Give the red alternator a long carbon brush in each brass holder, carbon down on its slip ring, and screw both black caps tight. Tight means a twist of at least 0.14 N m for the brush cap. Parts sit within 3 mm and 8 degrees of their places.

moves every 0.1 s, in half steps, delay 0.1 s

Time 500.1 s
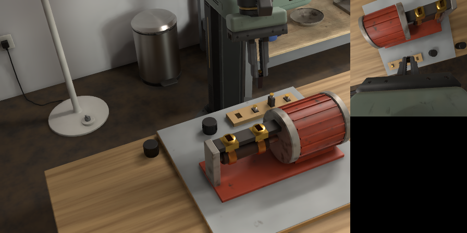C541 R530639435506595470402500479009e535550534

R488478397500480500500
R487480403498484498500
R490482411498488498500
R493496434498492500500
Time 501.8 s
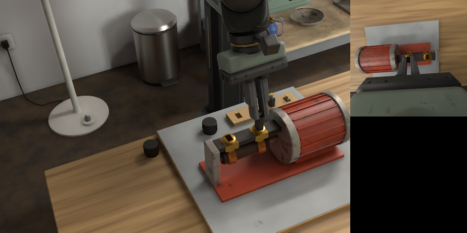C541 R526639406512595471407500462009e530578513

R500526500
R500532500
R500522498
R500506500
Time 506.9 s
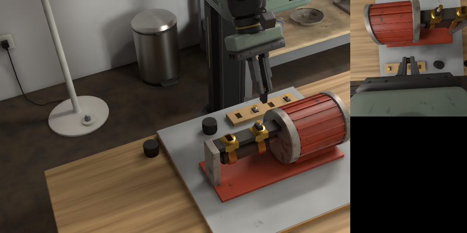C541 R531648434517590460408500461009e526551535

R452458412
R452460412
R452462412500502500500
R456466417
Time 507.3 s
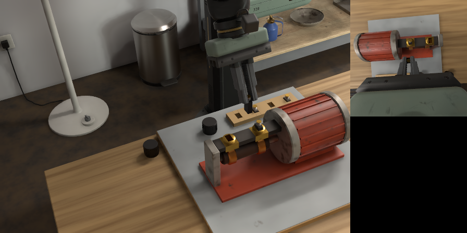C541 R520639415516590460408500462009e523564523

R461470425
R470484444
R481506466
R492514485
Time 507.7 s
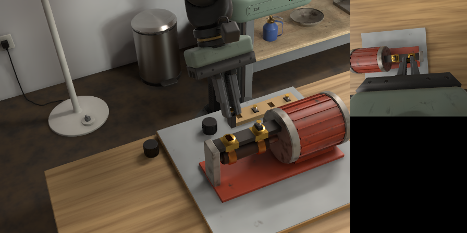C541 R513634401516590460407500462009e521581513

R497514494
R500508498
hold
R500502500
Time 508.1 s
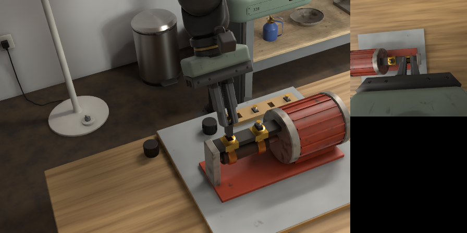C541 R512637400516590459407500463009e521582513

hold
hold
R500502500
R500506500
R500510500
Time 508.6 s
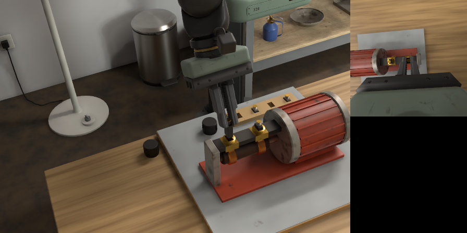C541 R512638400516590459407500463009e521582513

R500512500
R500514500
R500518500
R500522500
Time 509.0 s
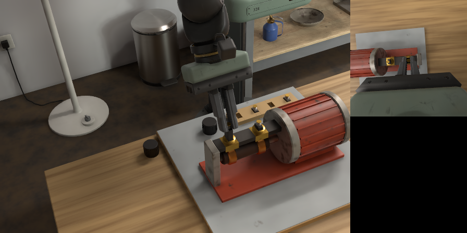C541 R512641400516590459407500463009e521582513

R500522500
R500516500
R500508500
hold
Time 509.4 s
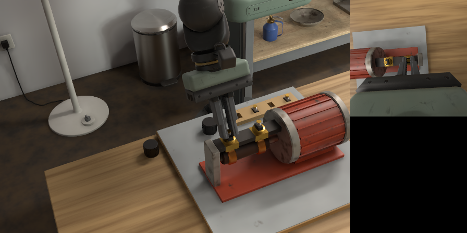C541 R512644400516590459407500463009e520583512

hold
R500502500500500500519
hold
R500500500
